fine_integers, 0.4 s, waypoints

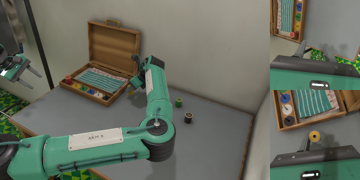R 650 -387 59, 17 56 -81, 96 -29 0, 29. L 456 -4 142, 40 -33 -86, -86 18 -47, 51. Base. Camera -118 -672 676, 75 26 -61, 33 -95 0
64996,-38671,5887,-21576,-15987,-6957,2908,45550,-372,14183,-17665,23231,-7933,5077,0,0,0

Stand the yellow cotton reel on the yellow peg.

64757,-36534,10097,-21482,-16035,-6945,2540,45546,-284,14213,-17714,23205,-7865,5077,-1,3,6
